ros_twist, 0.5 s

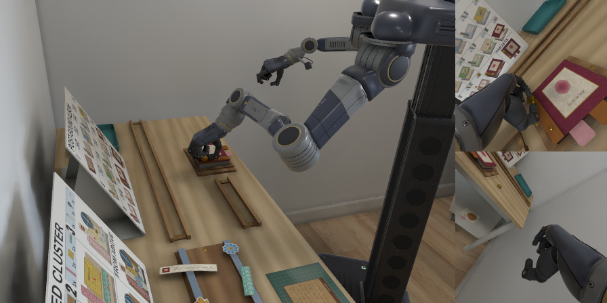R 436 -395 141, 33 -17 -93, 83 53 20, 20, tips 16 23 106, 17 72 107, 6 44 74, -10 40 66, -21 39 59. L 547 147 34, 0 0 -100, -95 -30 0, 8, tips 18 -30 106, 19 -62 108, 7 -44 68, -10 -40 61, -21 -40 55. Base. Camera 235 1258 639, 19 -88 -44, -97 -23 4

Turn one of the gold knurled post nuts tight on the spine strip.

right_twist: {linear: {x: 0.000, y: 0.001, z: 0.000}, angular: {x: 0.00, y: 0.00, z: 0.00}}
right_gripper: {position: 0.019}
right_thumb: {thumb_x: 0.000, thumb_y: 0.000, thumb_z: 0.000}
right_index: {index_x: 0.000, index_y: 0.000, index_z: 0.000}
right_middle: {middle_x: 0.000, middle_y: 0.000, middle_z: 0.000}
right_ring: {ring_x: 0.000, ring_y: 0.000, ring_z: 0.000}
right_little: {little_x: 0.000, little_y: 0.000, little_z: 0.000}
left_twist: {linear: {x: 0.002, y: -0.001, z: -0.001}, angular: {x: 0.00, y: 0.00, z: -1.69}}
left_gripper: {position: 0.000}
left_thumb: {thumb_x: 0.000, thumb_y: 0.000, thumb_z: 0.000}
left_index: {index_x: 0.000, index_y: 0.001, index_z: -0.002}
left_middle: {middle_x: 0.000, middle_y: 0.000, middle_z: -0.005}
left_ring: {ring_x: 0.000, ring_y: -0.002, ring_z: -0.006}
left_little: {little_x: -0.001, little_y: -0.002, little_z: -0.005}
cmd_vel: {linear: {x: 0.000, y: 0.000}, angular: {z: 0.000}}
